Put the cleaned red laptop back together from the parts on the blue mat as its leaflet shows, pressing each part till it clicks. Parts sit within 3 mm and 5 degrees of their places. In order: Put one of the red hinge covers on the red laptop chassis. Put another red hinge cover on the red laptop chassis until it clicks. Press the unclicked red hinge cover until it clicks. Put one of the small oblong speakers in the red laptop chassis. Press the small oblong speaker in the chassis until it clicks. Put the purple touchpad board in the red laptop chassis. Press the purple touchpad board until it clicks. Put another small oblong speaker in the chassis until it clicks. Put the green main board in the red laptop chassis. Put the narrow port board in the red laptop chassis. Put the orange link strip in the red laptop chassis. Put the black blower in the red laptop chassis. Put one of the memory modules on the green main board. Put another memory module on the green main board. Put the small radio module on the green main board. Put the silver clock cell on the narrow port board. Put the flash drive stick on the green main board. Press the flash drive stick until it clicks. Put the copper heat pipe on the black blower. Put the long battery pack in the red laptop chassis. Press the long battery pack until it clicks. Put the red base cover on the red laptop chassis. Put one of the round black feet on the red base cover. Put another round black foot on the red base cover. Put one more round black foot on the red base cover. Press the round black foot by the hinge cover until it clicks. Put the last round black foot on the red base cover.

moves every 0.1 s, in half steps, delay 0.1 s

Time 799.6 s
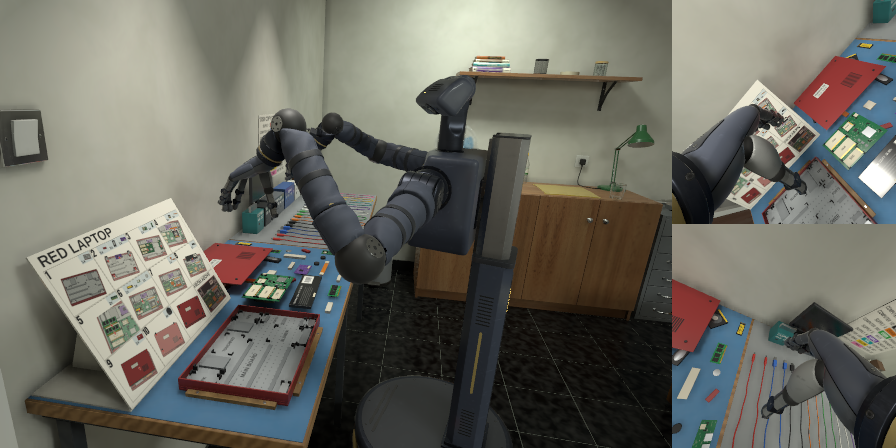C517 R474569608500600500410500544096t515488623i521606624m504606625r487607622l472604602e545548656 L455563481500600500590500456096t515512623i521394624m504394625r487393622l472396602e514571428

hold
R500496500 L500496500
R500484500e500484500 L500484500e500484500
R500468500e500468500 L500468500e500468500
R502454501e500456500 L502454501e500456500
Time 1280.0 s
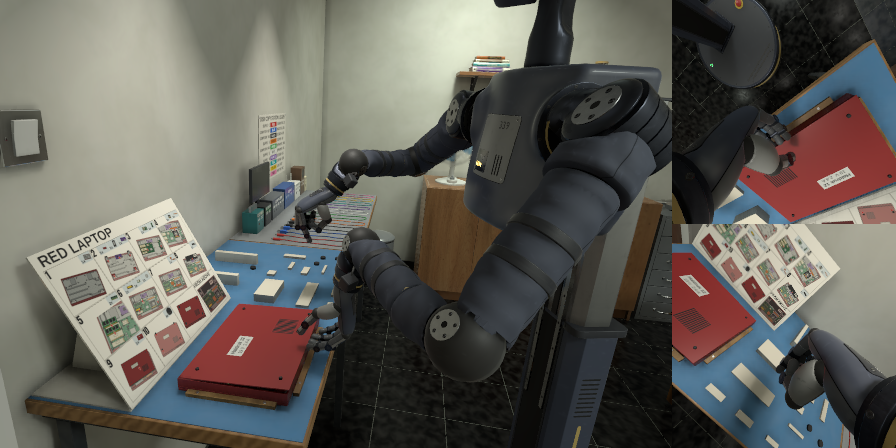C517 R487587501500600500400500492000t521544581i517548624m506544574r490540567l478539560e564544566 L491615431420559513442419510019t515470624i521436625m504436625r488436622l473433609e542569358

L503496500
hold
hold
L489498504496504495500t500495500i500504500m500505500r500505500l500505500
L477496507496506489500
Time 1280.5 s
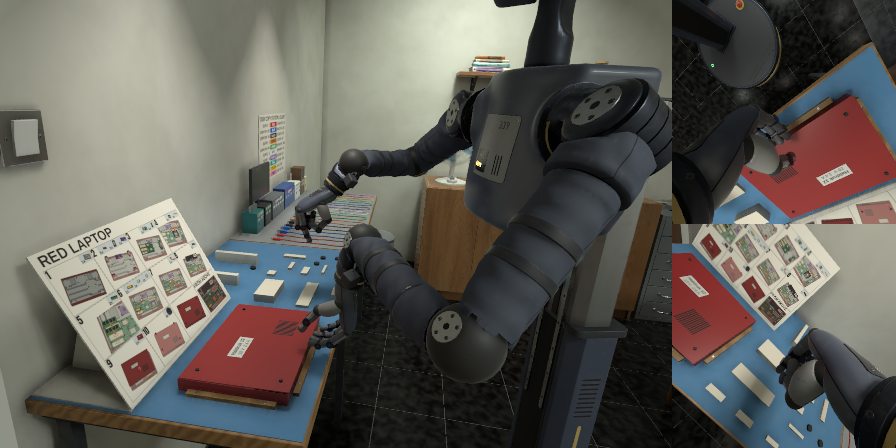C517 R487587501500600500400500492000t521544581i517548624m506544574r490540567l478539560e564544566 L491614431421560514441420510019t515470624i521436625m504436625r488436622l473434609e542570358

L463492512495508484500t500495500i500504500m500505500r500505500l500505500
L455492513493512480500t500495500i500504500m500505500r500505500l500505500
L451490515493514477500t500495500i500504500m500505500r500505500l500505500
L451490515491514476500t500495500i500505500m500505500r500505500l500505500
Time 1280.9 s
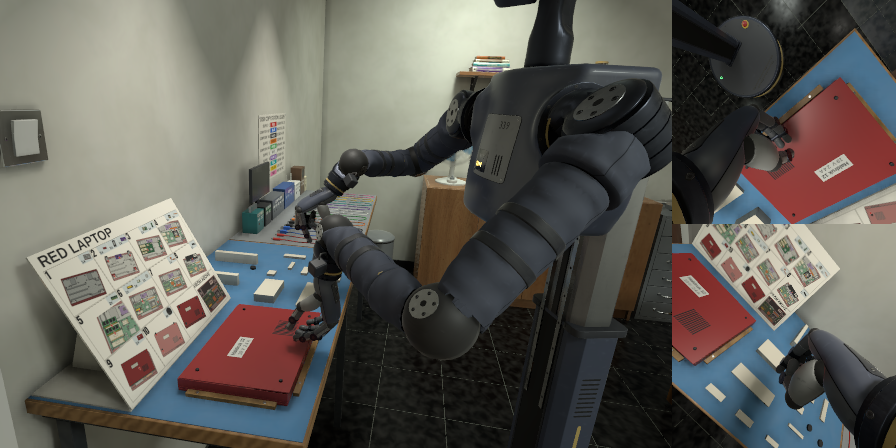C517 R487587501500600500400500492000t521544581i517548624m506544574r490540567l478539560e564544566 L481613434433572517431431520004t515463625i521442625m504444625r488444622l472442609e533564366

L453494515493512477500t500495500i500505500m500505500r500505500l500505500
L457498513495510481500t500496500i500505500m500504500l500504500
L459506511497506488500i500501500m500501500
L461514508499504492500t502486495i500507497m500503498
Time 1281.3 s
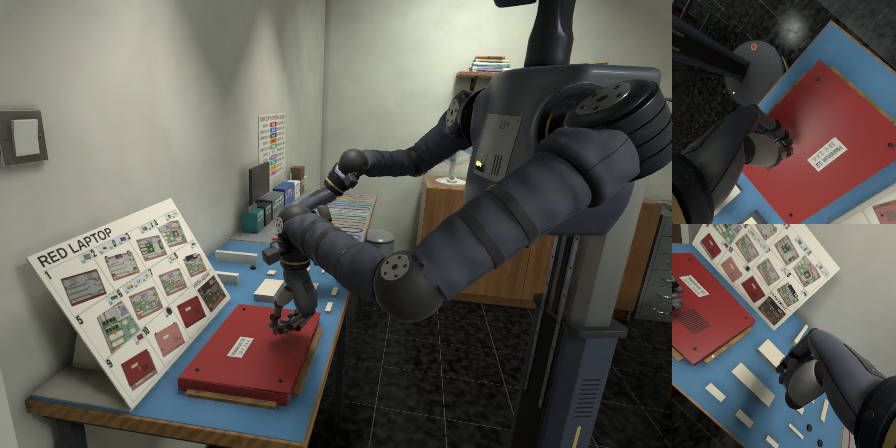C517 R487587501500600500400500492000t521544581i517548624m506544574r490540567l478539560e564544566 L473613437445581519424442528000t515459625i521447626m504449626r488448622l472446609e526559373

L464516508498504493500t504471486i499515493m501508496
L465516506496504495500t505466482i499518492m501510495
L474518505498504496500t503477488i499514494m501506497e485478529
L482518504500502497500t502487493i501509496m500503498e488480519
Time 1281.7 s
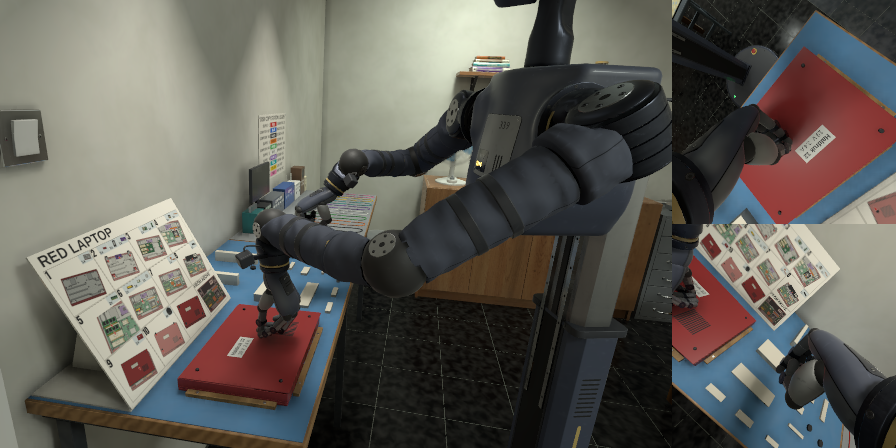C517 R487587501500600500400500492000t521544581i517548624m506544574r490540567l478539560e564544566 L465617438450584519421446531000t514453623i519446626m504450625r488449622l473447609e523554382

L492516501t501497498i502505499m499501500e493488510
L498514499t500502500i500501500m499500501e498494503
L501514498e497496500
L501518498m500499500e499498502
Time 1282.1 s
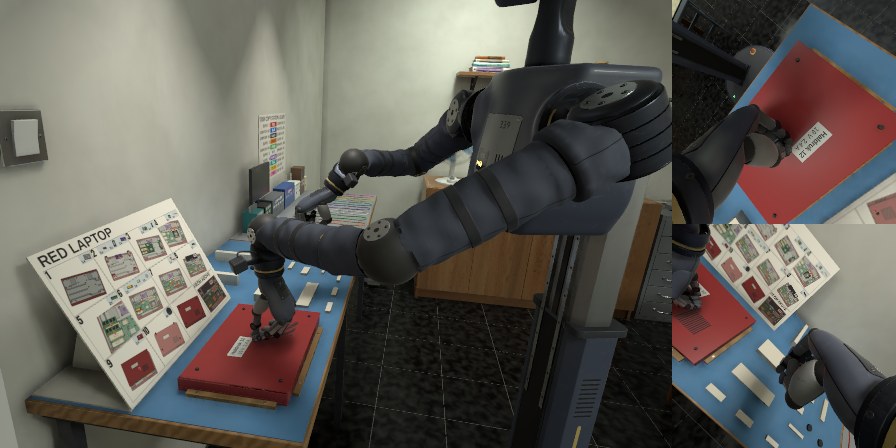C517 R487587501500600500400500491000t521544581i517548624m506544574r490540567l478539560e564544566 L464619438450585519421447531000t514457623i521449625m503450625r488449622l473447609e521551385

L500520500t500498499m500499500e498500503
L497524500i501496501e499498504
L497526500e500500507
L497528500e500500507
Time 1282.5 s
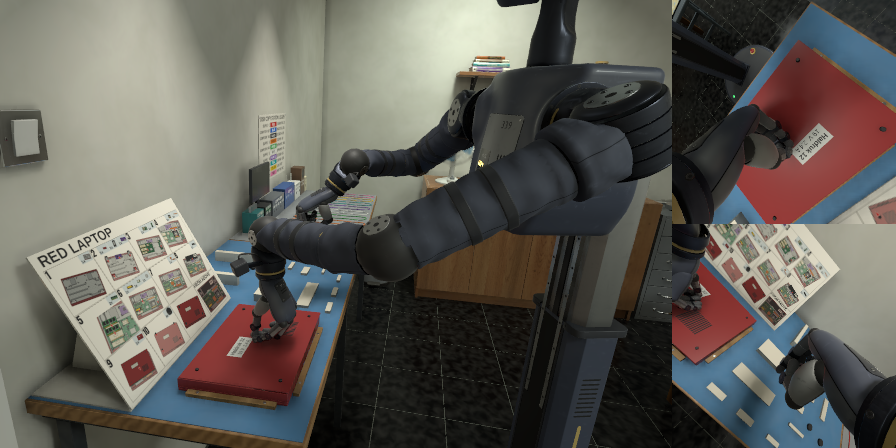C517 R488587501500600500400500491000t521544581i517548624m506544574r490540567l478539560e564544566 L464620438450585519421447531000t514460624i521452623m504454623r488449622l473447609e520549384

Lt500496498
Lt500496498
Lm499495502
Li501493503
L494528501t500496499
L494530501m499494503
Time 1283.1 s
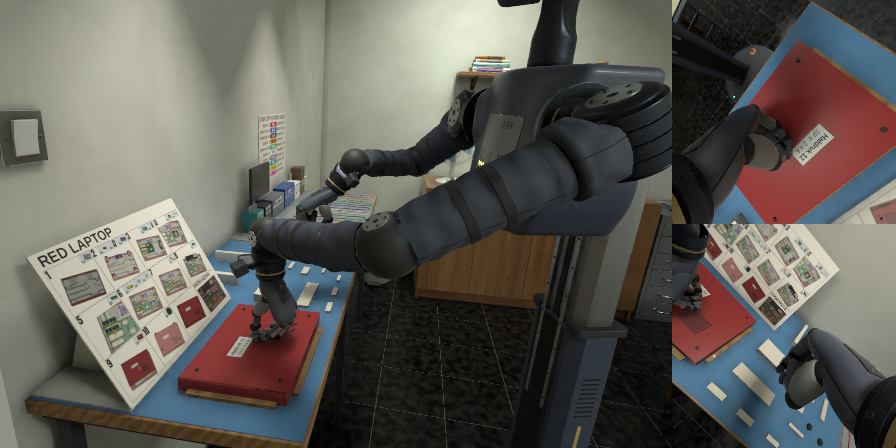C517 R488587501500600500400500491000t521544581i517548624m506544574r490540567l478539560e564544566 L464620438451585520421447531000t514460623i521453623m504455622r488450621l473447609e519549384

L494534501i501492503
Lt500496498
Lt500496498e503502510
Li502491503
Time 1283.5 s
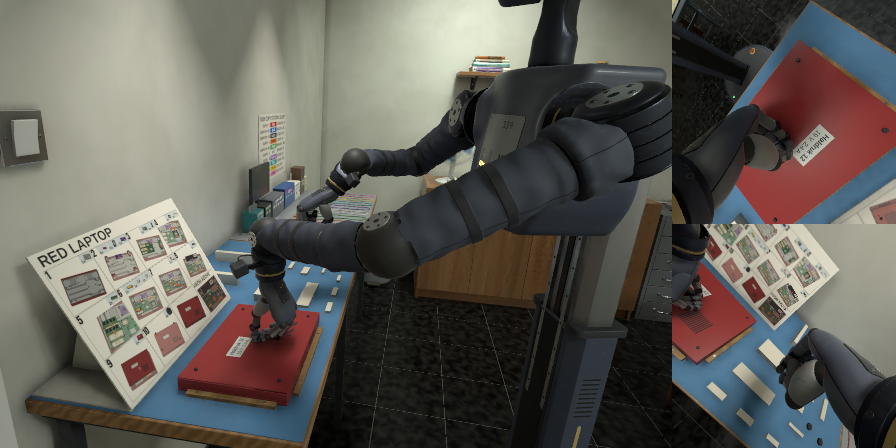C517 R488587501499600500400499491000t521544581i517548624m506544574r490540567l478539560e564544566 L464621438450585520421447531000t514462623i521454623m504456622r488451621l473447609e519548384

Lm499492504
Lt499496499i502490504
L496526502i502490504r499498501
L496522502m498492504e501500506
L494520501m498492504e496494505
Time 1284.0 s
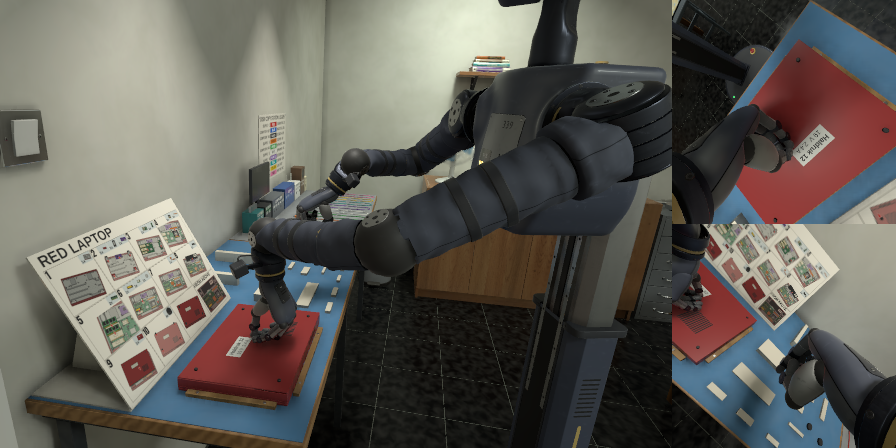C517 R488587501500600500400500492000t521544581i517548624m506544574r490540567l478539560e564544566 L464621438451585520421447531000t514462623i522453623m504456622r488451621l473447609e518547384

L494518501t500497498e497494508
L492518501
L489518502i502491503
L489518502m499493503
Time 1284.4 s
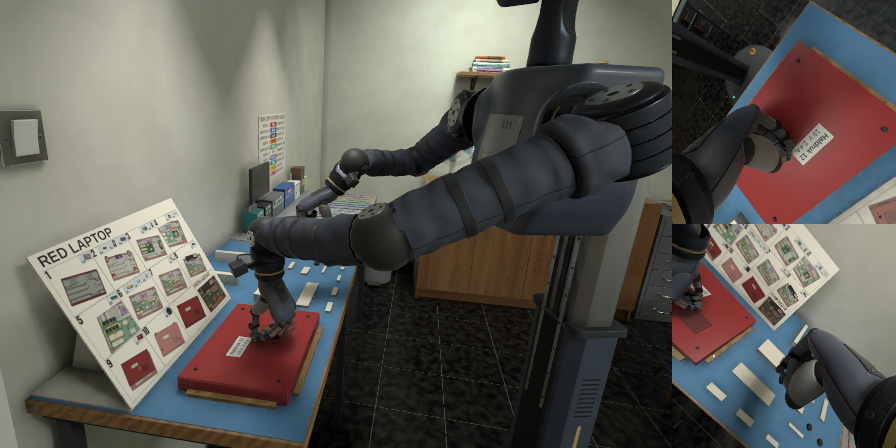C517 R488587501500600500400500492000t521544581i517548624m506544574r490540567l478539560e564544566 L463620438451585519421447531000t514461622i522452623m504454623r487449621l473447609e517545385

L486518502
hold
Lm499495502
hold
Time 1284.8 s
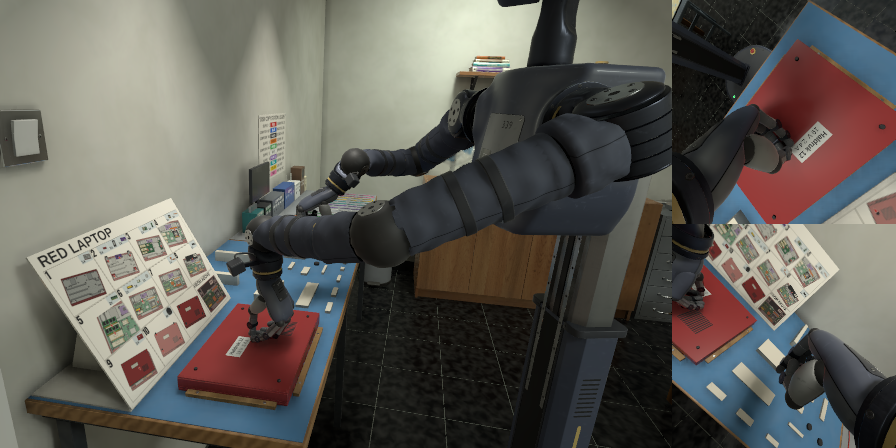C517 R488587501500600500400500492000t521544581i517548624m506544574r490540567l478539560e564544566 L463620439451585519421447531000t514460622i522451623m503452623r487449622l473447609e517545386

Lt500498500m499496502
Li501493503
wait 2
Lm500496502
hold
L496524499
L497530498m500497502
L497532498
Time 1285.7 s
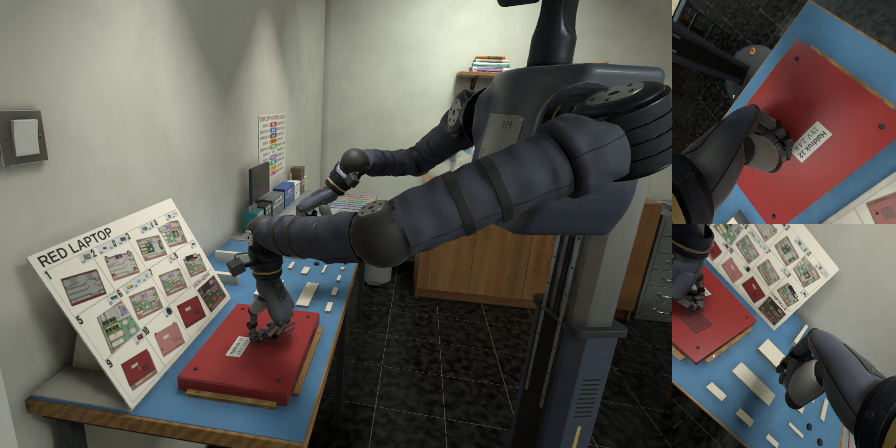C517 R488587501500600500400500491000t521544581i517548624m506544574r490540567l478539560e564544566 L463621438451585519421447531000t514461622i522452623m504453623r487449622l473447609e518545386

L497534498i501492503
Lt500497499
L496532499
Lm499494503
hold
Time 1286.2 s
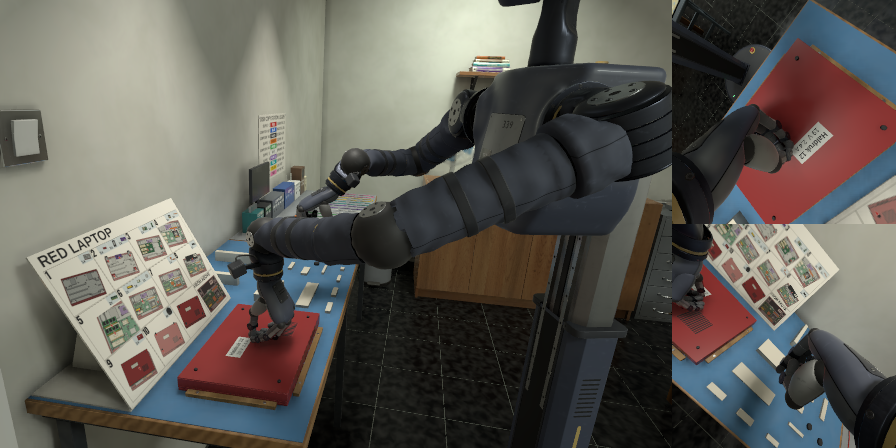C517 R488587501500600500400500491000t521544581i517548624m506544574r490540567l478539560e564544566 L463621438451585520421447531000t514462623i521453622m504455622r488451621l473447609e518546386

L496528499m499493503
L496512499t500502500i502486504m499489504r500494501l499496500
L496490495t500512501i503479505m498484504r499489501l499489501
L504466475499498502500t500519500i502475503m498481503r500481501l500488500
L516444452t500515500i501479502m499481501r500486500l500487500
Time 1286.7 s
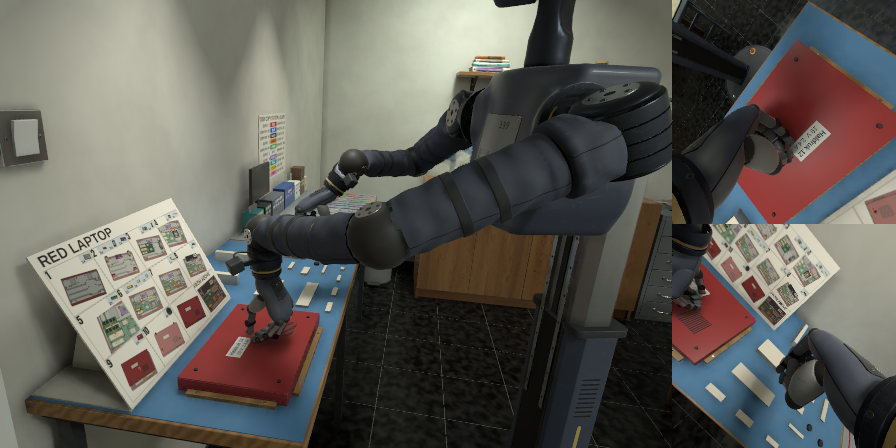C517 R487588502500600499400500492000t521544581i517548624m506544574r490540567l478539560e564544566 L463617437450585519421447531018t514472623i523436626m502441625r487439622l472438610e517545381

L525432434500496503500i499490499m501489500r501491500l500491499
L527432425500494503500t501501501i499498500l500494500
L525436424500496503500t501499501i499502500
L524436425500496503500t501498501
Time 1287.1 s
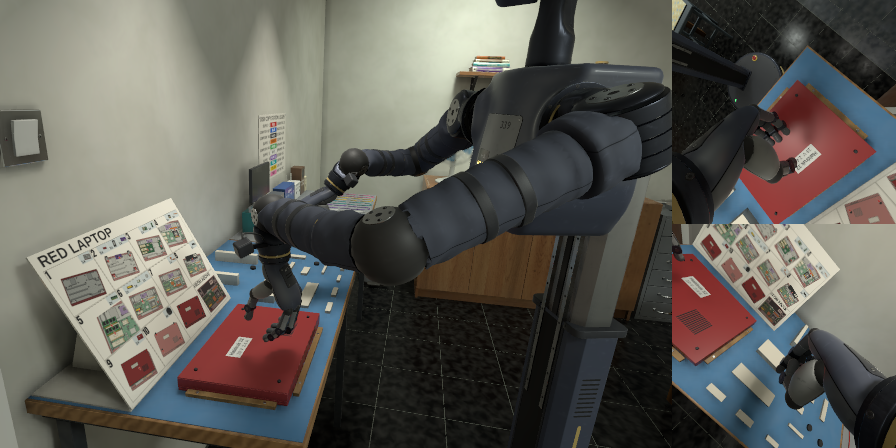C517 R487587501500600500400500491000t521544581i517548624m506544574r490540567l478539560e564544566 L468604423448584518421445529036t514479624i523427626m503430625r488431622l472429609e517542365

L525436424502496501500
L527436422502496501500i499501499e522470416
L526438419500494503500t500499500e525464418
L526438419500494503500i499501500
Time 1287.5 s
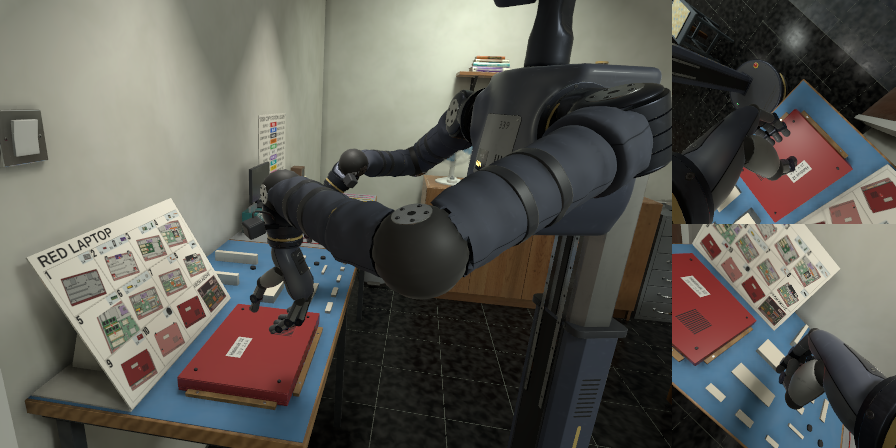C517 R487587501500600500400500491000t521544581i517548624m506544574r490540567l478539560e564544566 L475588404445582517422443525033t515477624i521429625m503430625r488431622l472428610e524534341

L526442419500496503500t500499500
L528446418500496503500t500499500i500501500m501501500
L530448415500494503500
L528452413
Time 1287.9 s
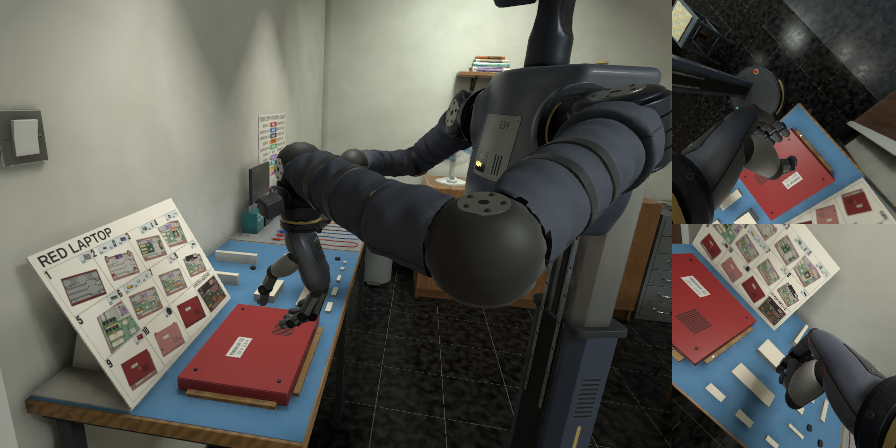C517 R487587501500600500400500491000t521544581i517548624m506544574r490540567l478539560e564544566 L482576386442580515423440522031t515476624i521430625m504431625r488431622l472428610e534527324

L528454413502496501500
L528454413500494503500
L528456413500494503500
L528454413500496503500
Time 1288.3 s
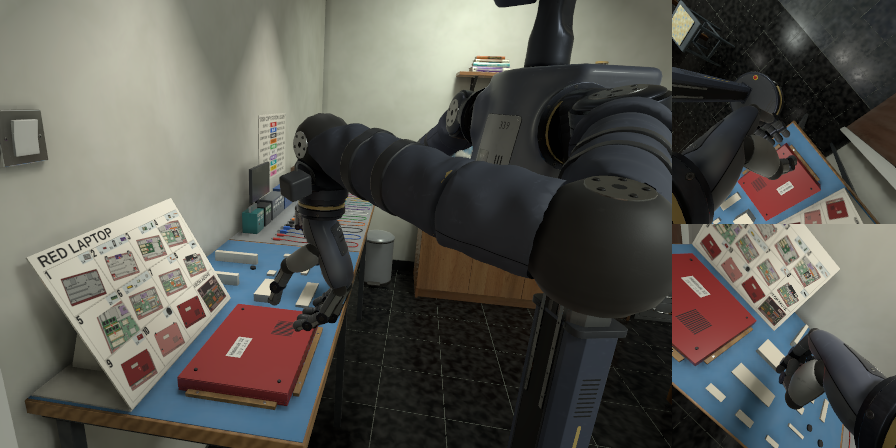C517 R487587501500600500400500491000t521544581i517548624m506544574r490540567l478539560e564544566 L489565367440579514423439519031t515476624i521430625m504431625r488431622l472428610e549521311

L530454412500496503500
L528454413500494503500
L529456416500494503500
L527458422500496503500
